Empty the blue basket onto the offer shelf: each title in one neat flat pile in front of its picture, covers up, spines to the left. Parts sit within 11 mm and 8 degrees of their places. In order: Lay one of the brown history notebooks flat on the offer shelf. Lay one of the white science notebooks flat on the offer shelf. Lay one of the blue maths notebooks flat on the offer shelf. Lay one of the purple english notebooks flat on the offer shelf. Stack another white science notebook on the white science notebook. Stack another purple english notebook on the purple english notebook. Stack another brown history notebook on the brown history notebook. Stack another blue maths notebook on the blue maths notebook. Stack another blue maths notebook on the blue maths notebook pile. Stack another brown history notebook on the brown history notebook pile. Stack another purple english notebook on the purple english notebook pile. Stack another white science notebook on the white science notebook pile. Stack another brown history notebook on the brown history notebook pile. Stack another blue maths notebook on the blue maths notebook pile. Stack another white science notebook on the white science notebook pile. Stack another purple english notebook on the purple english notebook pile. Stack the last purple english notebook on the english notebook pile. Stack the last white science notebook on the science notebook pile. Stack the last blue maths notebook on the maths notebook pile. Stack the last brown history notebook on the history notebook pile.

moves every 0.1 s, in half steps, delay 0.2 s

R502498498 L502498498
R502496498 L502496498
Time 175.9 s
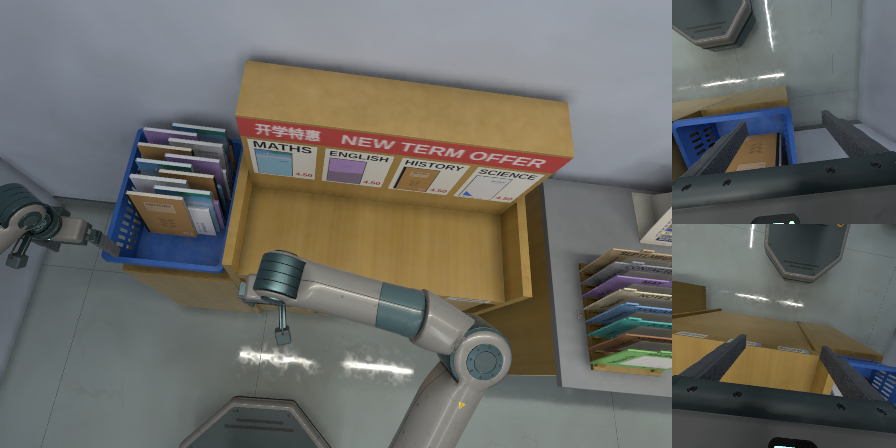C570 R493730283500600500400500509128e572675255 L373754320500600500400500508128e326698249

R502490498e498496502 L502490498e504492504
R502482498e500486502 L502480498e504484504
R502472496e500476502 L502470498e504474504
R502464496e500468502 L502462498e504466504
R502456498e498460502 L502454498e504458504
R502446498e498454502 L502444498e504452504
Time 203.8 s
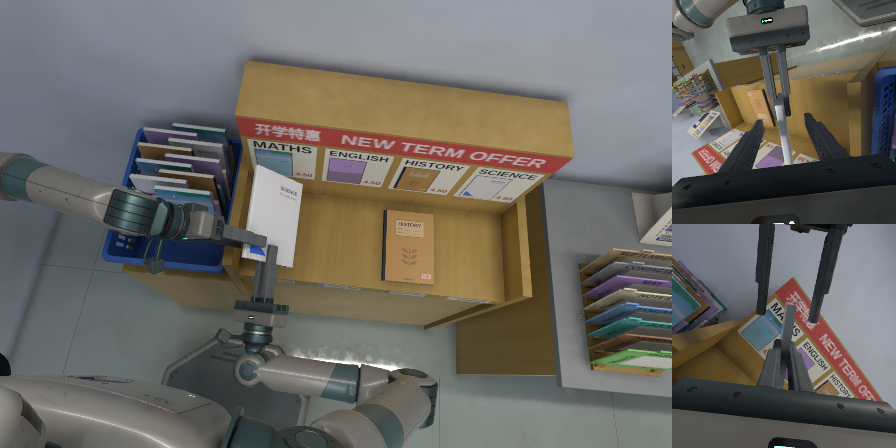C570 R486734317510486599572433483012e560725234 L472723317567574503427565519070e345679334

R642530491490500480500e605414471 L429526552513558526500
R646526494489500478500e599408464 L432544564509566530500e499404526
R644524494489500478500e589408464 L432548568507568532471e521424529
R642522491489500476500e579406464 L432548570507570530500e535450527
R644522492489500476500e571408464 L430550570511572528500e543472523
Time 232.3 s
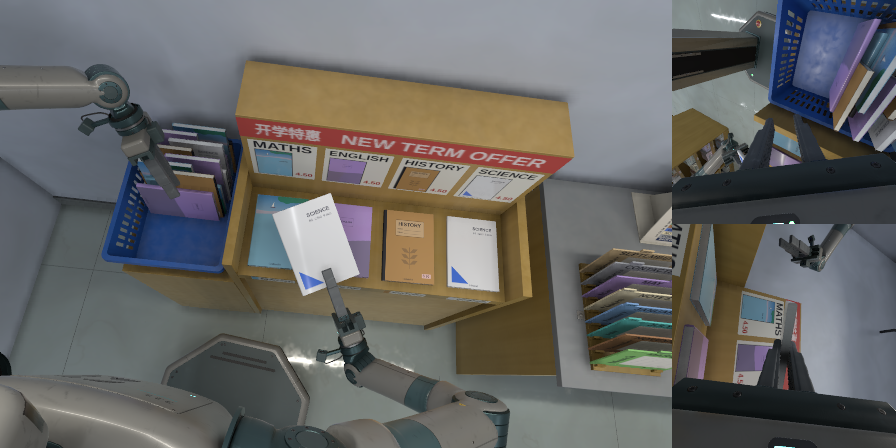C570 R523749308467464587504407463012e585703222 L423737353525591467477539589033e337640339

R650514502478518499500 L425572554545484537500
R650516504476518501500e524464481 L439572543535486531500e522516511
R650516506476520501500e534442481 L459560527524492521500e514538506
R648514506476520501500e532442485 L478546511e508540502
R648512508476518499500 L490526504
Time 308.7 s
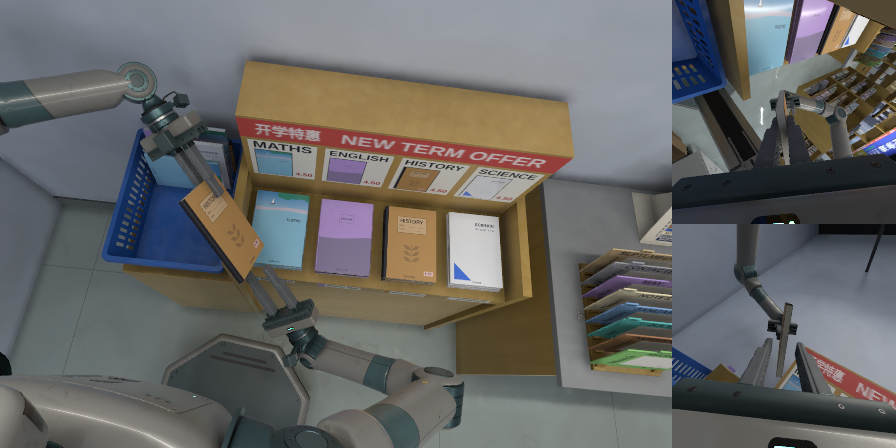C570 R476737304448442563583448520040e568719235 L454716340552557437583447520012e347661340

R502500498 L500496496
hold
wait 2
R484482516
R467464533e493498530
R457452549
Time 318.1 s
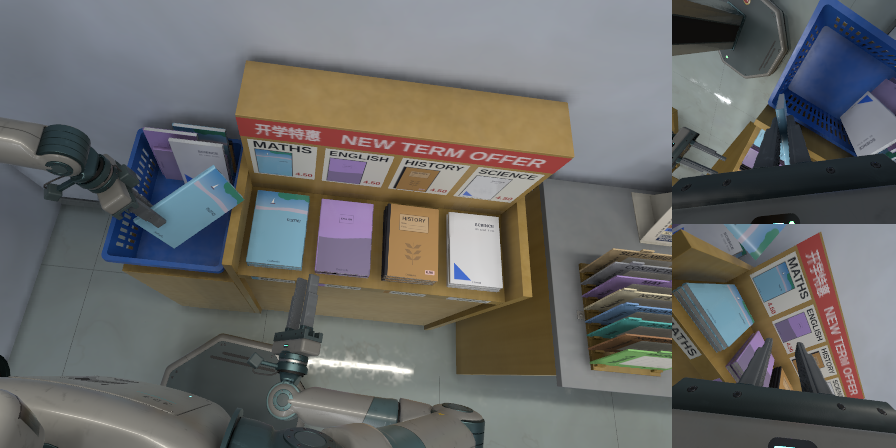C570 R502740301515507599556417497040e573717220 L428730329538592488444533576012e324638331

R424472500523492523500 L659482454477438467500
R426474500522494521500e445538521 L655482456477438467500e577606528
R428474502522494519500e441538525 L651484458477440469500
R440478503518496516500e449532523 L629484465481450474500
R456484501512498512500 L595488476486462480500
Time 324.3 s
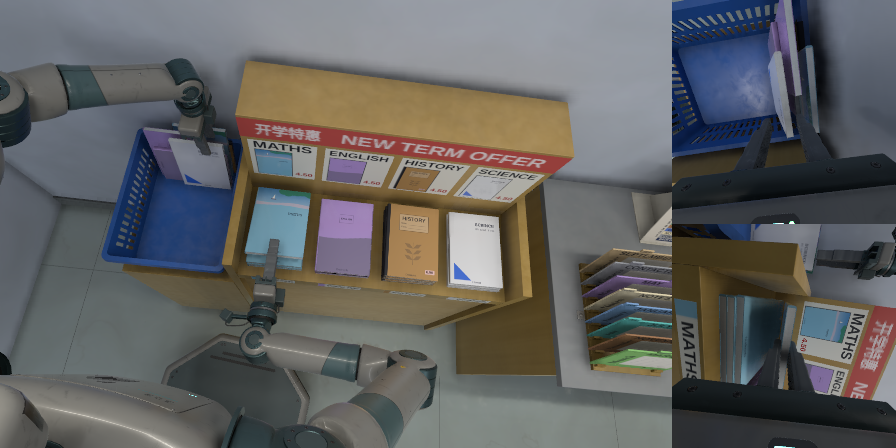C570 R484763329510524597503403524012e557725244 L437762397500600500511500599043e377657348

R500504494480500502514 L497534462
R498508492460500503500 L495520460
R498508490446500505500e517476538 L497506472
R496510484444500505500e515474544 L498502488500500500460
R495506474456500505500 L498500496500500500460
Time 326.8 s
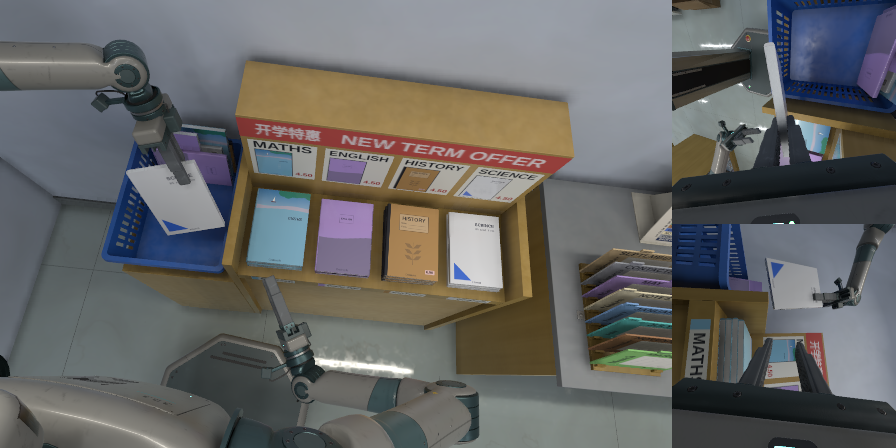C570 R481752303459474588517404479040e572716232 L441717348524587457491546588012e351639345

R496472496552492491500e467518539 L603500454451474479500e546584505
R494478498542494493500 L581500464460480483500
R498484500530496495500 L557498475472486489500
R498490500 L530498487486492494500
R500494498506500498500
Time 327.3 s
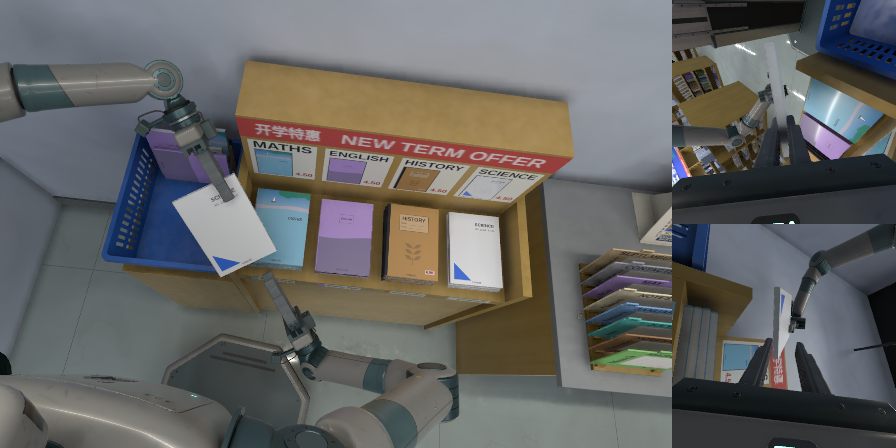C570 R481747303452445568515418444040e565720239 L464718339546561435487577563012e360655346

hold
L498496496
L498496498498500500500
hold
hold
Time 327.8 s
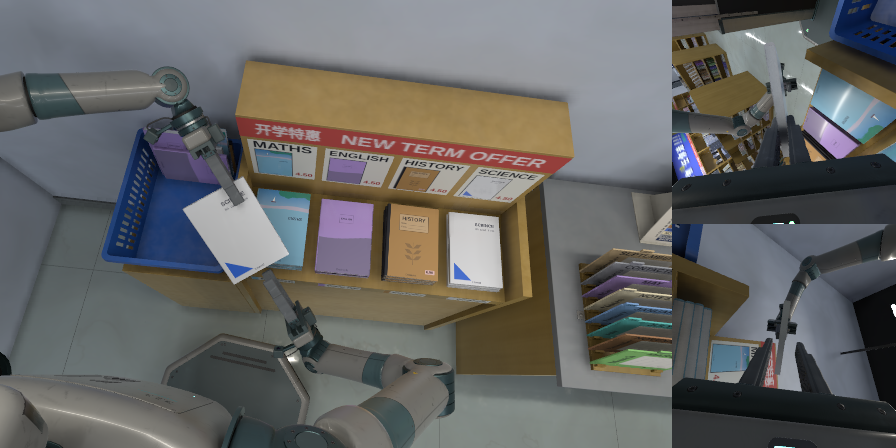C570 R481746303451442566514421441040e565720240 L467718338548558434487579560012e360656346

R484484518502502500500
R467468539
R455454553
R457454551
R471466533
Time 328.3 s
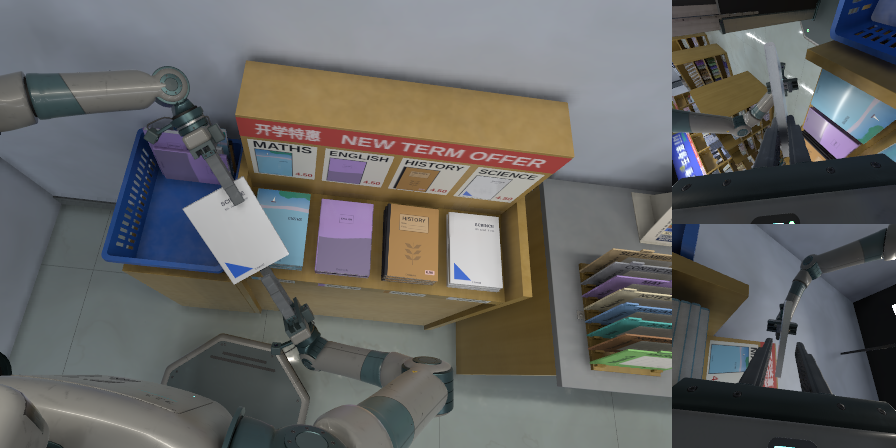C570 R478743307452442566514421440040e564720243 L467718338548558434486579560012e360656346

R488482516500500500461
hold
hold
hold
L498498498500500500518
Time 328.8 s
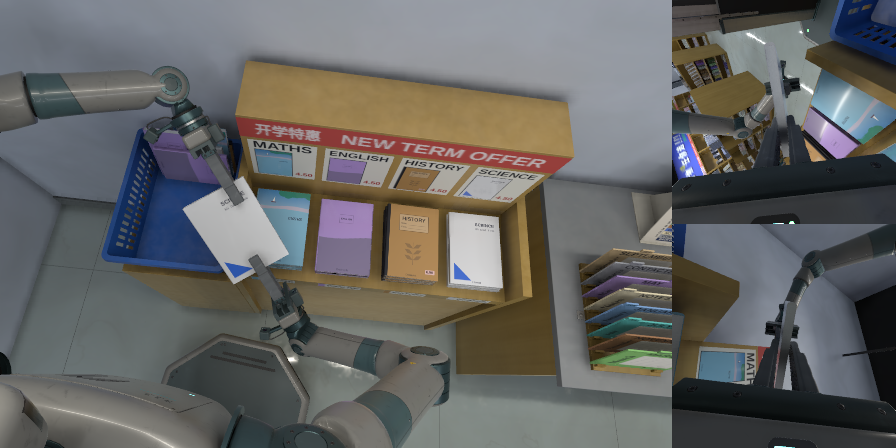C570 R473738313452442566513421440012e563720245 L467718338548558434487579559012e360656346

hold
hold
hold
R500498496 L498498498500500500540
R510504488 L492490508
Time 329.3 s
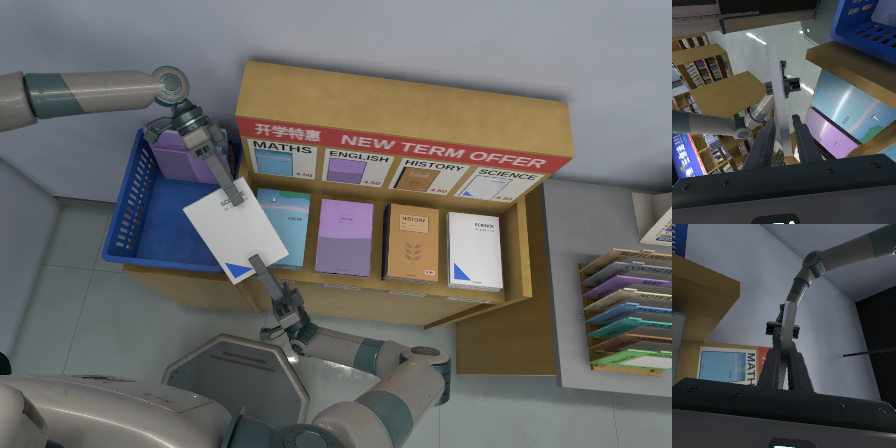C570 R473738313452442566513421440012e564720245 L466718338548558434487579559030e360656346

R526514481500502502500e508496494 L481482522
R561522473494506502500 L469482547508500506500
R597524472488510502500 L460494571518500512500
R629520479482514502500 L460522587532504521500e522454511
R646516486478516501500e575444448 L464554593543508525500e538456513
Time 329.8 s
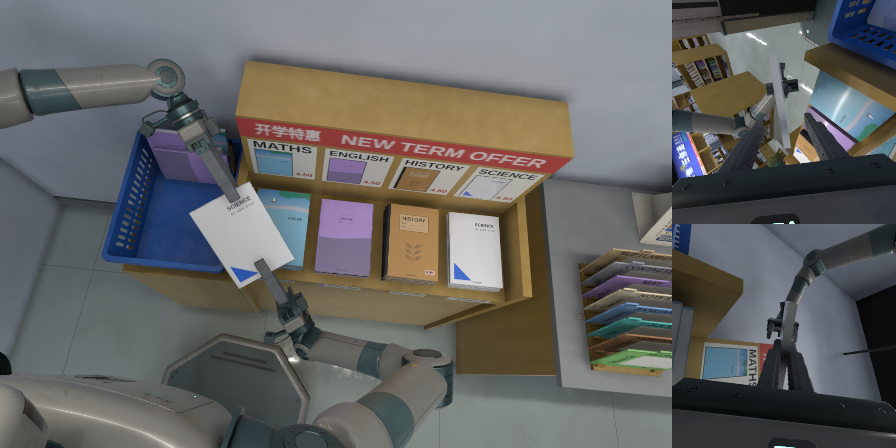C570 R480741310454444569512419442012e568718241 L463716344547560435485578561070e359653346

R654512492476518501500e575436450 L466576595553512529500e548460513
R656510494476518501500e571430452 L466586599559514529463e550466511
R654508496476518501500e565430452 L466586601559510531500
R652506498476518501500e561428455 L465584603557504533500
R652506500476518499500e555428457 L466582601551494535500
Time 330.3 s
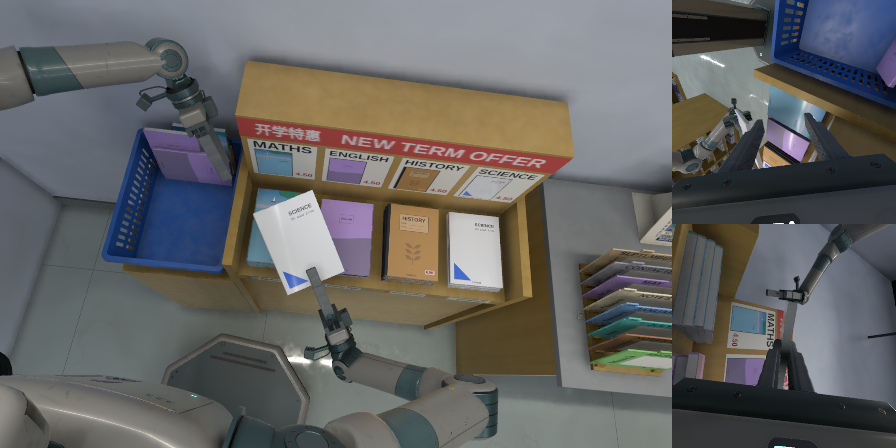C570 R514745307464459583506410458012e585703228 L455730365529587459478547585046e368644349

R652506500476518499500e551428461 L466580599547488535500
R652506502476520501500e545428463 L470580585539484531500
R652506504476520501500e539430467 L474578569531486527500
R650504506476520501500e535432469 L483566544522492517500
R650504506476518499500e531432473 L489550522514496510500
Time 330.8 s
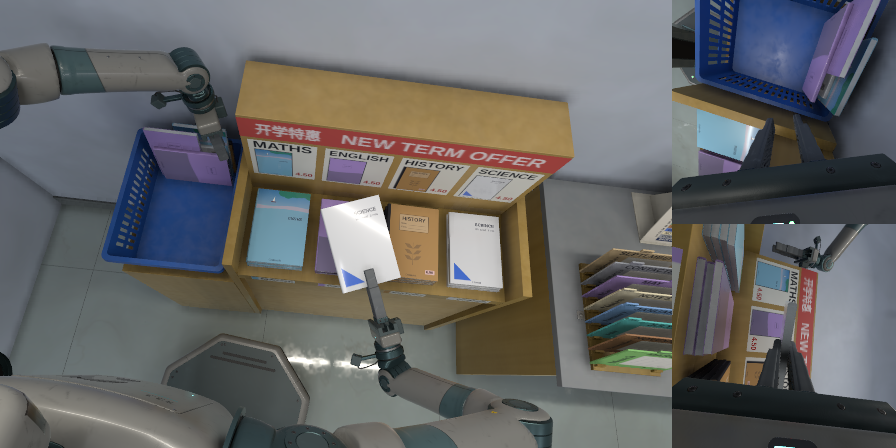C570 R549748308477477595502403477012e597686219 L448748387506600493465509593033e381644350

R650504508476518499500e527436475 L494528506
R650502508476518499500e523440477
R652502512476520499500e520442484
R650502512476520501500e516450486
R648506516476520501500
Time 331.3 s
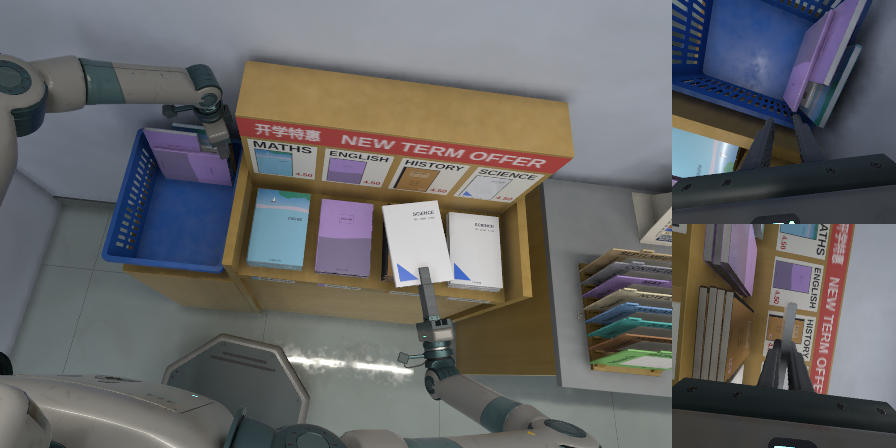C570 R583750310490497599500400497012e603671213 L446757392499600501462499593033e385647350

R642512515476518499500
R622528515476518499500
R598544512480516500500
R564546510484514500500
R538538507
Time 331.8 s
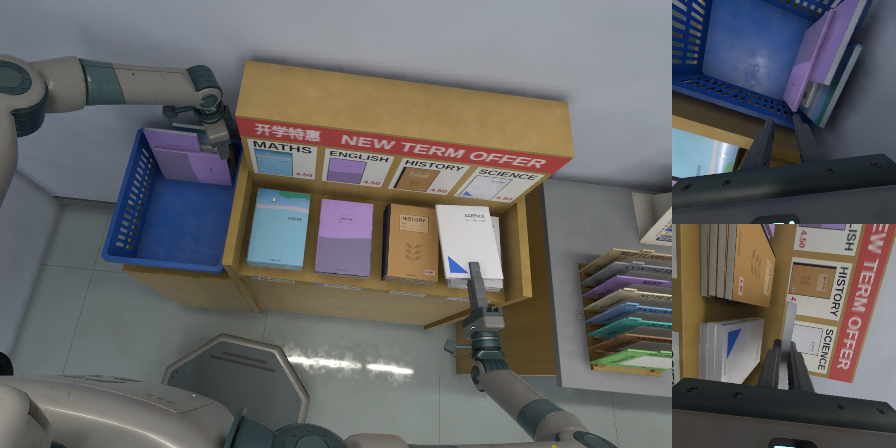C570 R615754313504518598502402518012e605665212 L447757392499600501463499593033e385647350

R514520502496506500500
hold
R498498498
hold
L498498498
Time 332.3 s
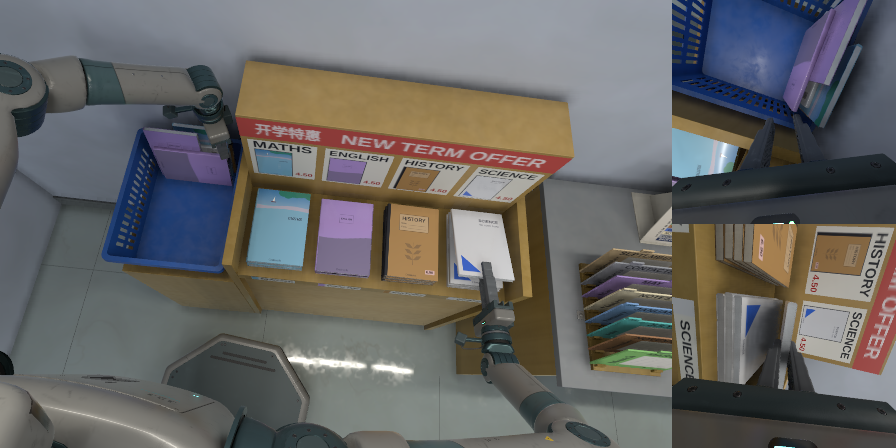C570 R622761314510524596503403524012e604668214 L447757392499600501463499593033e385647350

hold
hold
R494494498 L496498498
hold
hold
hold
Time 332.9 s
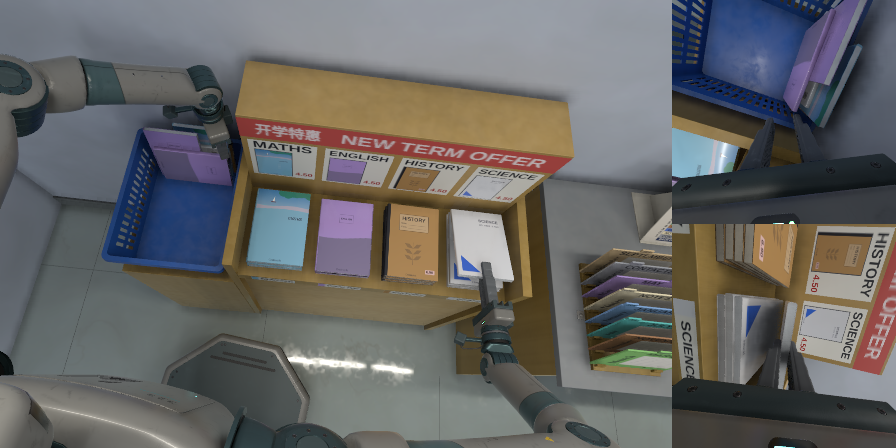C570 R622761314510524596503403524012e604668214 L446757392499600501462499593033e385647350

R498494500
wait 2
R496502500 L498510508500526500500
R496508500 L498526516500552500500
R496510500 L499550522500572500500
R498504500502500500540 L499564524500572500500
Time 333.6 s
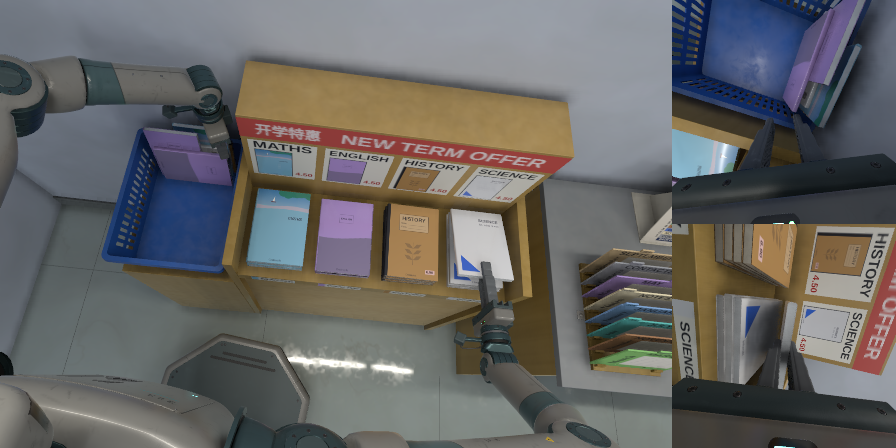C570 R622761315510524597503403524012e604668214 L446758393499600501471499596033e385650349

R498500500502500500540 L500580516502552500500
R498500498498500500532 L498586508e542572483
R498504496480500502500 L498580500e536562481
R498506492460500503500 L496564494e530552485
R496506488446500505500 L494542482e510532490
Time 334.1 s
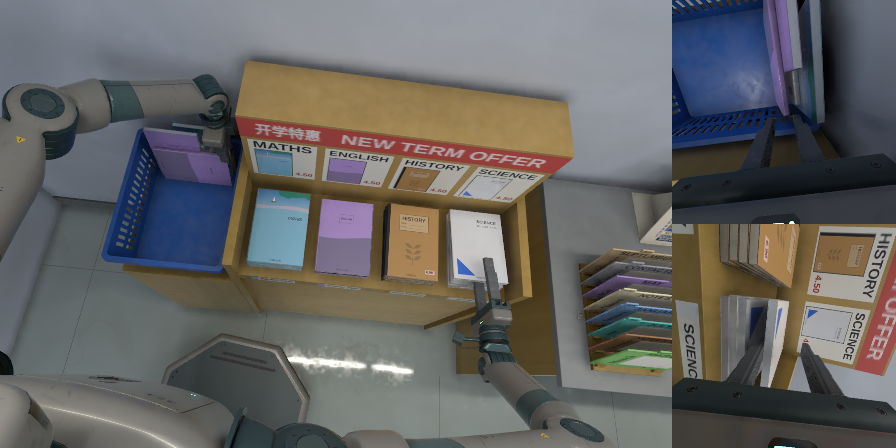C570 R622763315510525596503403525059e604668214 L447775397500600500510500599033e393665346

R494506484442498505500 L491526474e494514496
R491502472456498505500 L475518477e478506499
R491500460472498503500 L456520485500500498500e470508501
R491498446 L446522495
R489496444494500500482 L450520499
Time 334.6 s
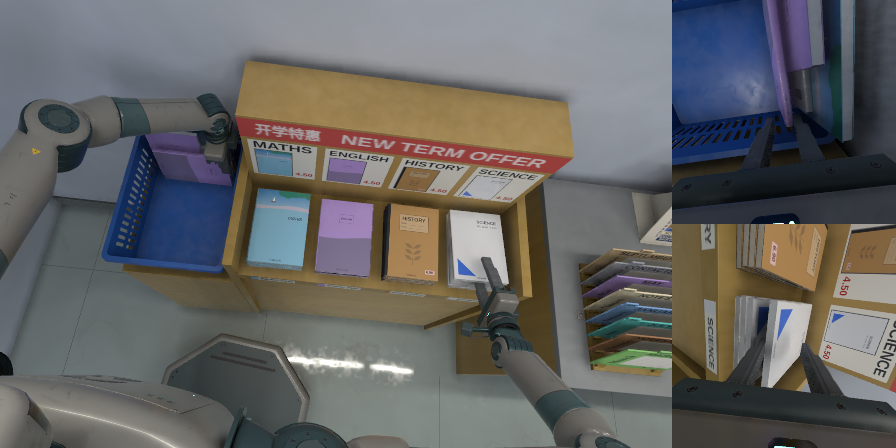C570 R622765312508558581506419558058e607655208 L444783393500600501510499599033e390668345

R479494455500500502500 L466512501
R461490475504500504500 L482504500500500500467
R432484486510500508500
R402480488514500512500 L498500498
R382474485518498514500
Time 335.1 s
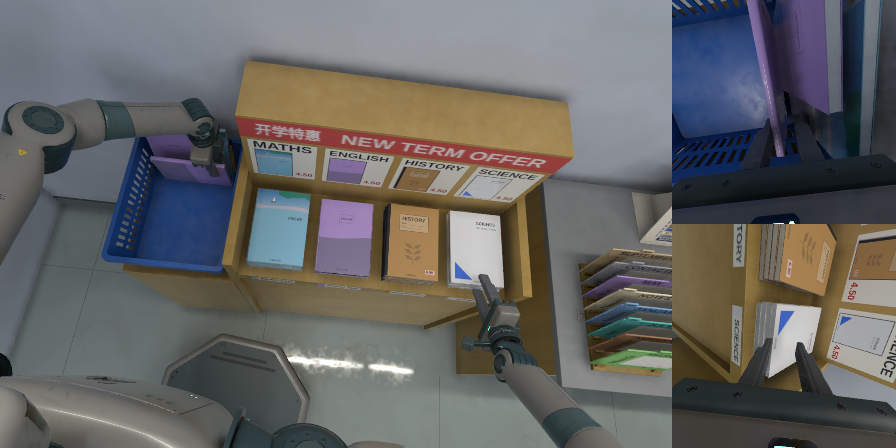C570 R617764302507560580508420560040e607651203 L437787393500600501510499599018e385670345

R372470483518496514500 L498496498
R368468483520492516500 L496482490
R366470485520490518500 L496462482
R366470487522488519500 L495424468
R366468489524488521500e498526518 L495392452e451408521
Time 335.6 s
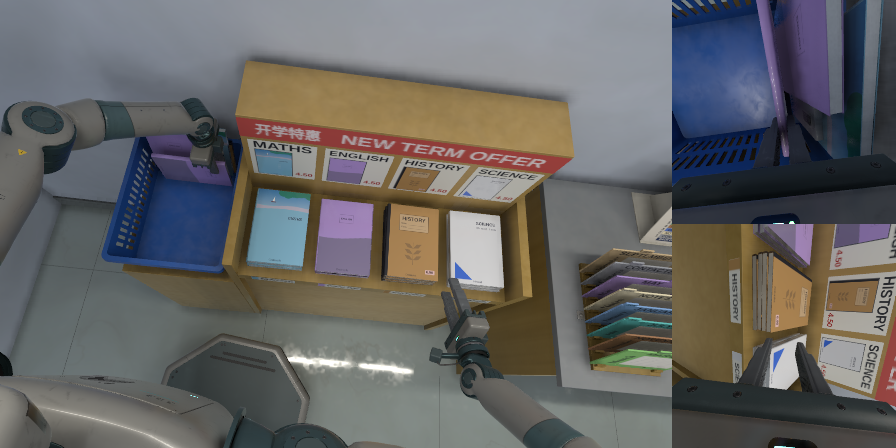C570 R591759299499550587516414549040e606652201 L436786392501600501510499599012e383667346

R368466493523488523500 L491372440e444392517
R370466497523490523500 L490364434e446390511
R370468499521492525500 L490362432496496500500e444394503
R370468499521494525500 L492360430494488496500
R372466501519498524500 L494362426486472488500
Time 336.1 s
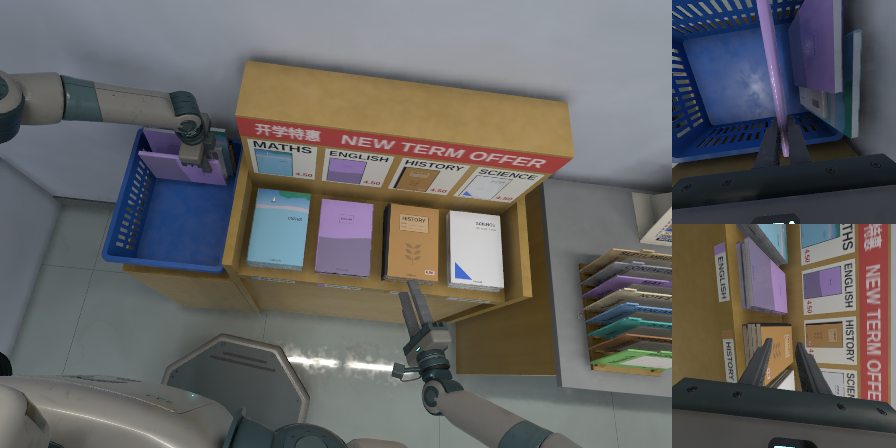C570 R562752298485533593527410536040e605660206 L436761381501600502510498600012e369644349

R372468501519502524500 L498364424480456482500e416432480
R374468503519506524500 L508374424475442475500e419444476
R374470503517510526500 L522390429473434471500e425460474
R376468503517514526500 L549420439473430469500e444486481
R376470505517518524500 L575448452471428467500e474508491
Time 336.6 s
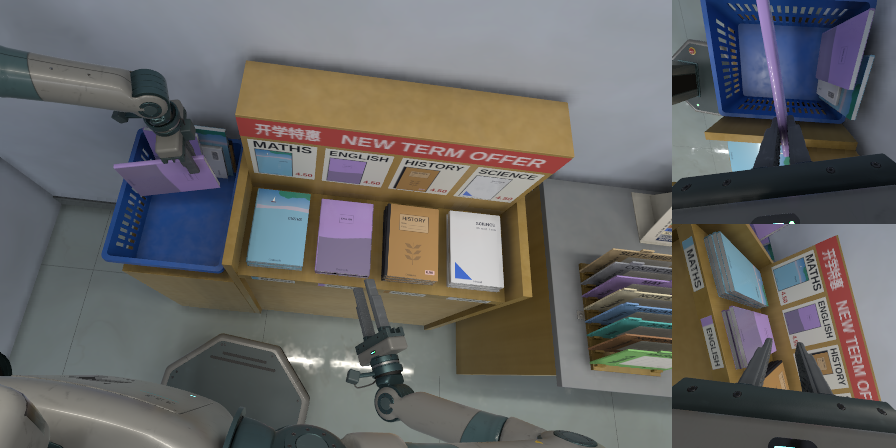C570 R533745299481515597544413522040e601678214 L436732365515599493480510597012e351629344

R376470505517520524500 L597472462471426467500e494522500
R378470505515520524500 L607484469471426467500e512526506
R380470505515520522500e395630541 L607488471473428467500e518522508
R382470505518520520500e383628537 L605488473473430469500e528514511
R388472503518518518500e381616531 L597490474475436471500
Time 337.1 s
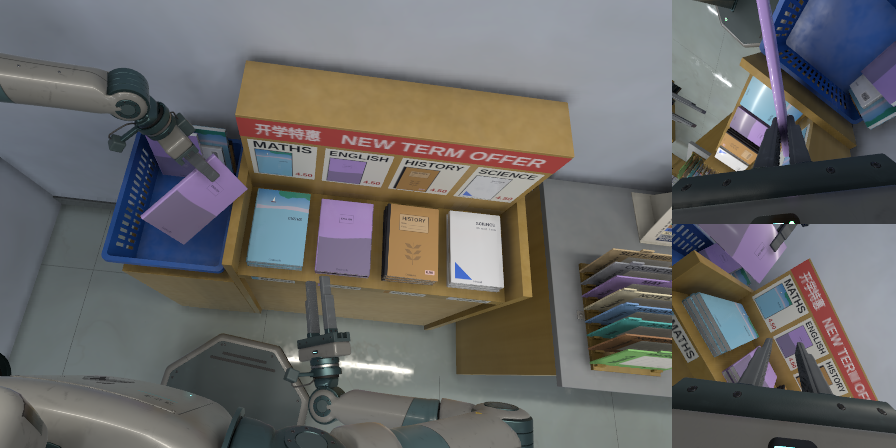C570 R505739300494500600562422504040e583706223 L455723355545589489438539568012e348631344

R398474504516516518500e385596525 L589490476477442473500e528532511
R414478504514512516500e397574522 L577490478479450475500e516556506
R432484502510508512500 L560492481482460480500e506566502
R454488501508506506500 L540492489488474486500
R476494499 L520494492494486492500
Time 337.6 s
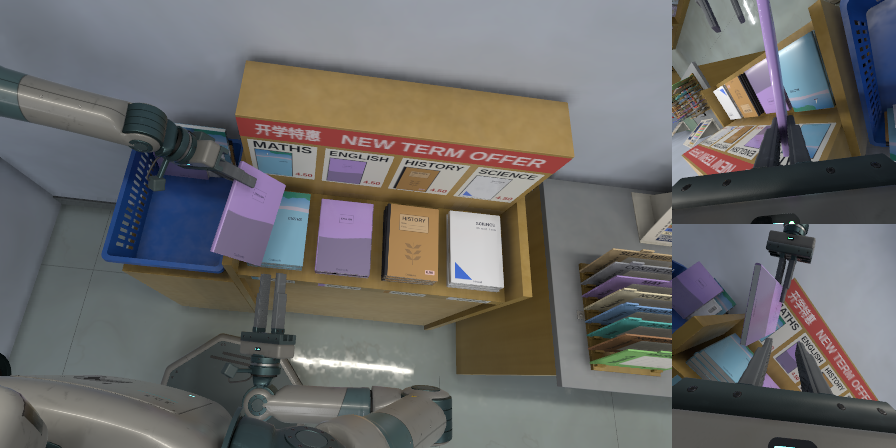C570 R482734302508488599572432486040e558728228 L475722351565576501426562526012e353639345

R492496498 L508496494
hold
hold
L500498498498500500500
hold
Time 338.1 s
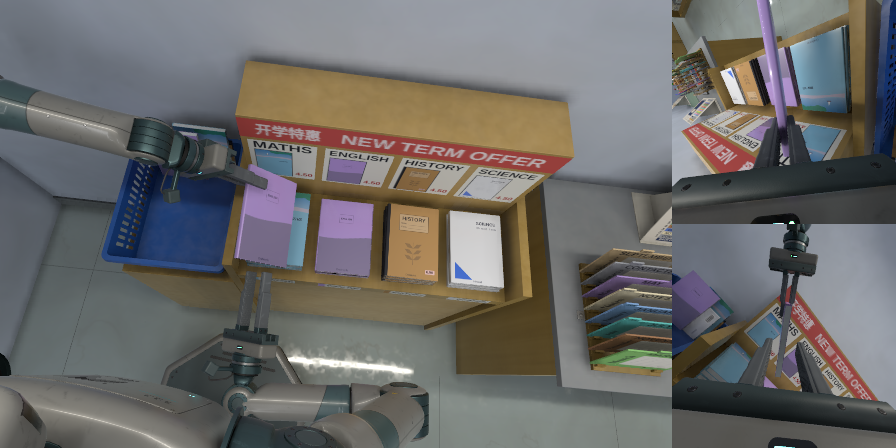C570 R478733302510486598573434483040e554730229 L478721350568573504427566517012e353643345

hold
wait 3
R502500498 L500498494
R502502498
L500498494
hold
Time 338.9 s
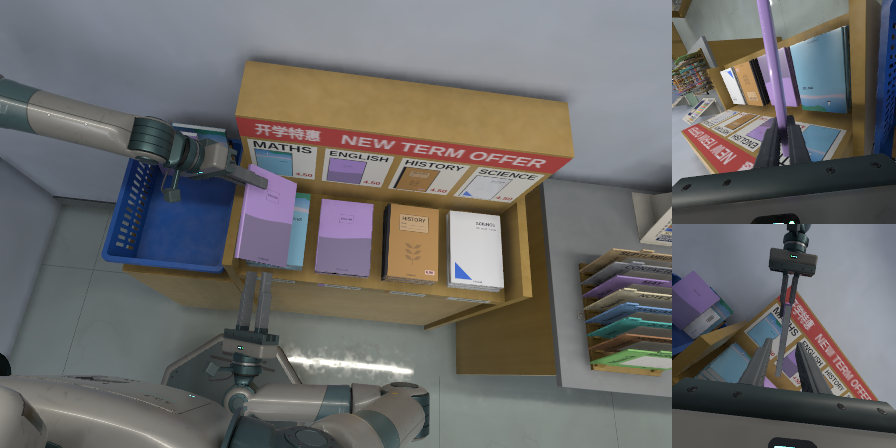C570 R478733302510486598573434483040e555730229 L478721350568574504427566517012e353643345

hold
R501496526
R503492556502500500500
R506488578e501490552
R506488576e503488552 L500498498
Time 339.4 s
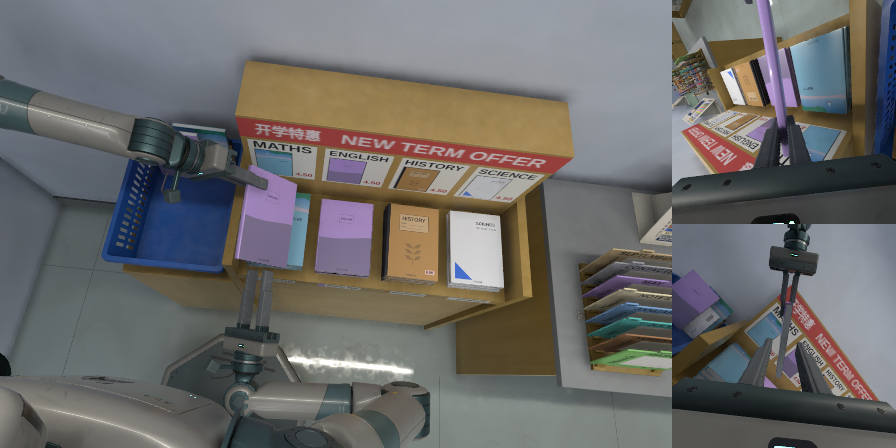C570 R479732306510485598573434483040e555729231 L478721350568574504427566517012e353643345

R505490550e503490538
R501494522500500500460
hold
hold
hold
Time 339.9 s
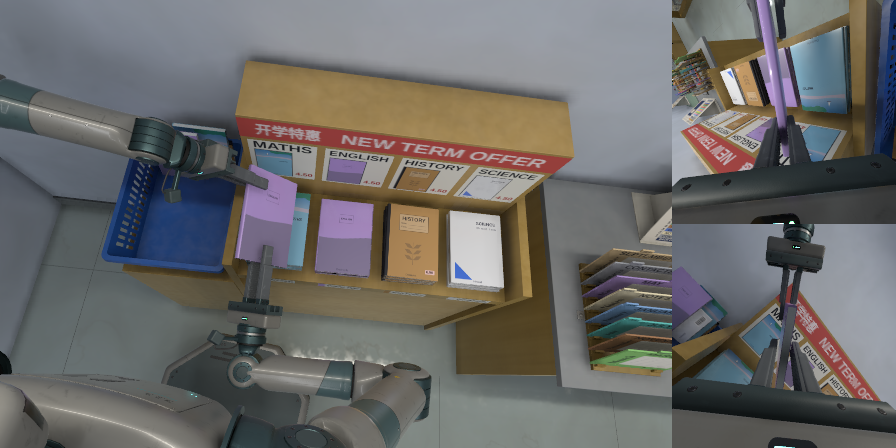C570 R480731317510485598573434482012e555728238 L479721350568574504427566517012e353643345

L500498498500500500518
hold
L500498496
hold
R502498498 L498498496500500500540
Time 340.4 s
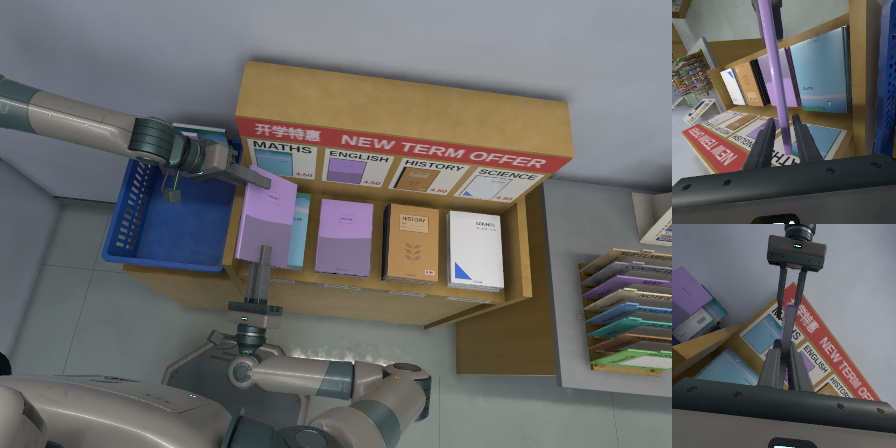C570 R480731317510486598573434483012e555728238 L479721350568574504427566517030e353643345

R514508498500500496500 L488486498
R532522501496500492500 L474476499500502500500
R568538504489500478500 L448468507504510504500
R600548506481498462500e592436486 L426472518508518508500
R612546509475498453500e600422488 L421488532510528512500
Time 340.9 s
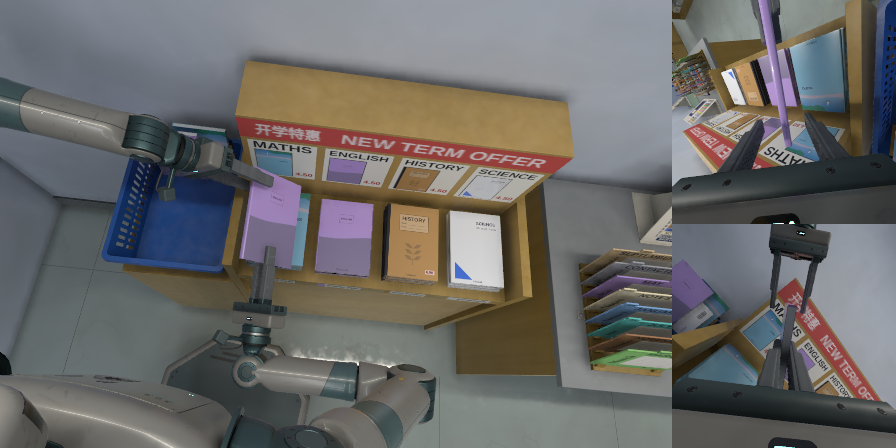C570 R485735317509488599569429485012e560725236 L474718350567574503427566519070e349639344

R604540509475498451500e590422490 L429508540510534512500e460510483
R594534510475498453500e574430492 L435522542510538512500e462558485
R596536512473498449500e570428492 L427532548512544508500e460596479
R604538515471498443500e568424494 L417538558514550506500e468604479
R606548517471496443500e558428495 L404546568514556506476e482590482
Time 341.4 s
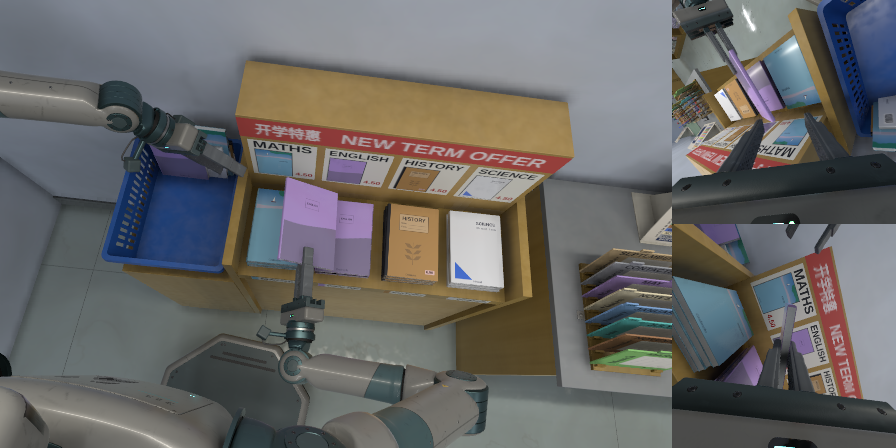C570 R508745320506507600538408504012e580708233 L458720359560580493430557543070e339642340

R598560516475496449500e542444499 L398550574518560506500
R580564512481498464500e524466503 L394552577522564511500
R556554507489500476500 L392554583528564517500
R530534505 L390554587533564523500
R512516500 L386556589539564531500
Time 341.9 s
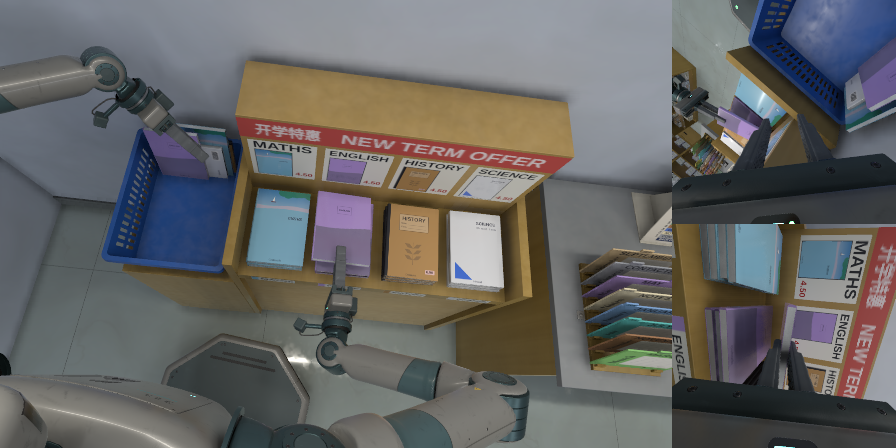C570 R529758323509523597505403523012e589697233 L435731377548585479455545577046e338655338

L382556591543564539500e542484521
L380554595547564545500e540478521
L390554593543560545500e540484517
L406558582537552539500
L431556560527538529500
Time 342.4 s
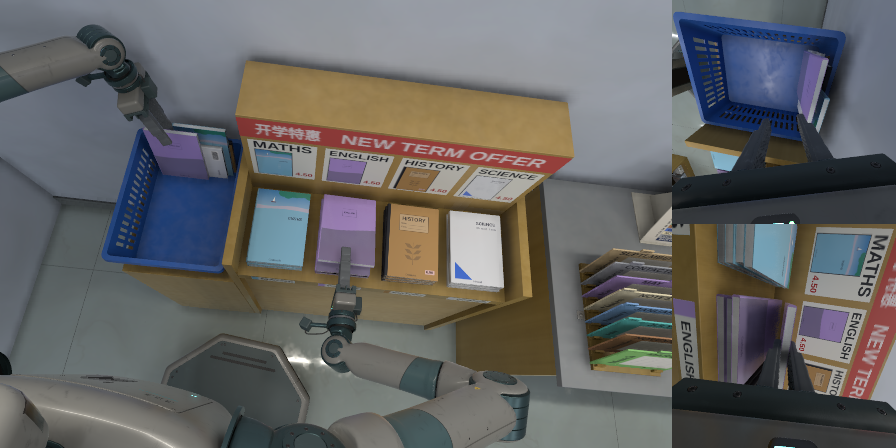C570 R530761323509524597503403524012e589697233 L410744397514599491493510599046e345653342

L457548535518522518500
L482532518
L494516506504504504500
hold
hold
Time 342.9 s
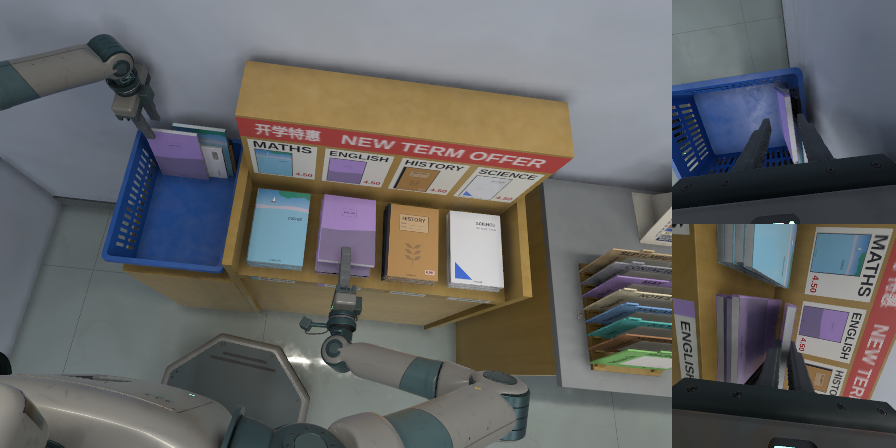C570 R530761324509524597503403524012e589697233 L400754406500600501510499600046e349656342

hold
hold
hold
R498494500 L500496500
hold
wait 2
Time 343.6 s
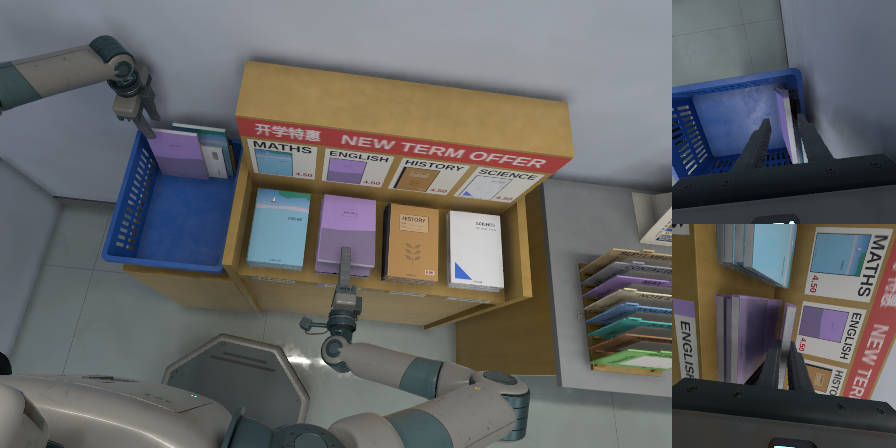C570 R530760324509524597503403524012e589697233 L400754406500600502510498599046e350656343

R498504500 L498516498
R498510500 L500536498502502500500
R498512500 L500558500
R500506500500500498540 L500568498
R500500498500500498540 L498564486e520536498
R500500498498500500538 L497552474
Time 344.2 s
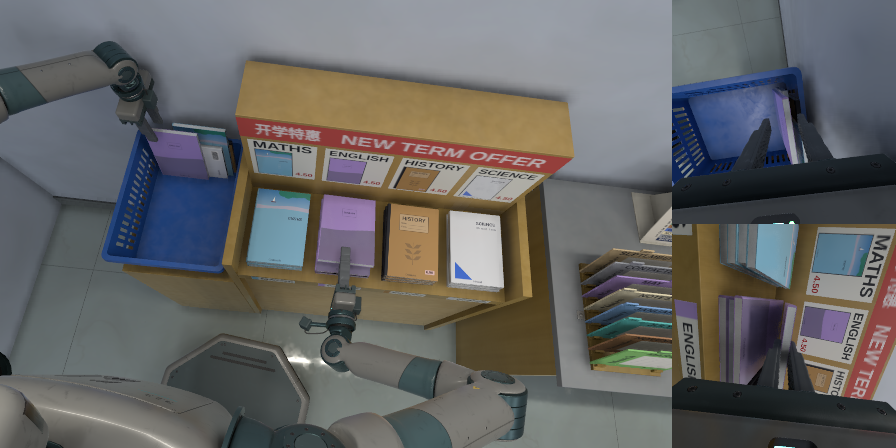C570 R530762324509524597503403524012e588698233 L400761406500600502511498599046e352662342

R500504496480500502500 L493532466
R500508492460500503500 L493520462
R498508490446500505500e531442527 L497508472
R496508484444500507500 L498504486500500500460
R495506472456500505500 L498500496498500500460
